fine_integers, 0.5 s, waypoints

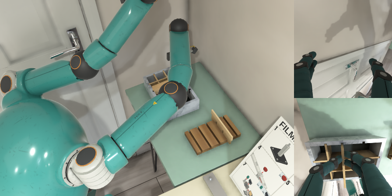R 627 -55 97, -10 -2 -99, -35 -94 5, 0, tips 0 -9 145, 12 8 147, -12 9 146. L 529 102 440, 13 81 -57, -20 -54 -82, 126, tips 0 75 145, 12 -74 147, -12 -74 147. Base. Camera -13 -714 1047, 38 53 -76, 73 -67 -11
62722,-5543,9724,30545,-5502,-1559,5,0,-881,14484,1152,814,14682,-1152,854,14588,52911,10248,43959,-21525,2945,-309,12610,0,7514,14544,1151,-7407,14654,-1151,-7407,14654,0,0,0

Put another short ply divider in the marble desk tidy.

62734,-5527,9204,30525,-5768,-1697,0,0,1038,13435,1151,-964,13795,-1151,-621,13892,52912,10253,43930,-21523,2950,-299,12610,0,7516,14543,1152,-7410,14652,-1151,-7410,14652,-7,6,-1
